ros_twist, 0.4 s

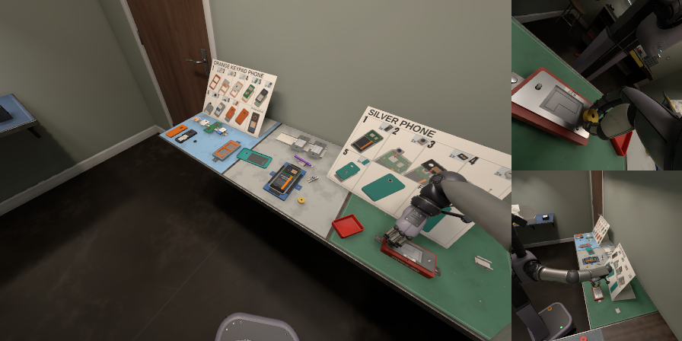R 415 -373 41, 0 0 -100, -73 68 0, 17, tips 12 25 104, 17 56 105, 3 53 105, -10 49 102. Base. Camera 129 10 587, 67 11 -73, 15 -99 0

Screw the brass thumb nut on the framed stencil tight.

twist: {linear: {x: -0.001, y: -0.002, z: 0.000}, angular: {x: 0.01, y: -0.02, z: -1.97}}
gripper: {position: 0.002}
thumb: {thumb_x: 0.000, thumb_y: 0.011, thumb_z: -0.003}
index: {index_x: 0.001, index_y: -0.003, index_z: -0.002}
middle: {middle_x: 0.002, middle_y: -0.003, middle_z: -0.001}
ring: {ring_x: 0.000, ring_y: 0.000, ring_z: 0.000}
cmd_vel: {linear: {x: 0.000, y: 0.000}, angular: {z: 0.000}}
